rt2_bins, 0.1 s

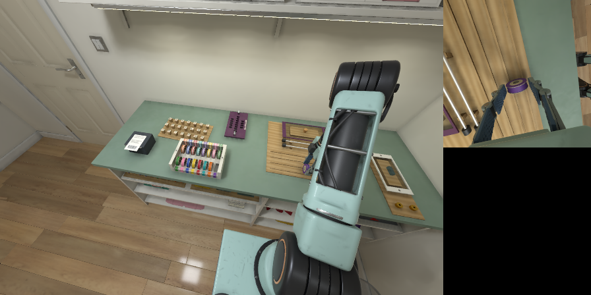R 521 -200 853, -1 0 -100, -100 1 1, 59. Base. Camera -6 151 1564, 62 13 -78, 21 -98 0

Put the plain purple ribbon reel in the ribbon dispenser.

0 128 128 128 128 128 128 211 128 128 128
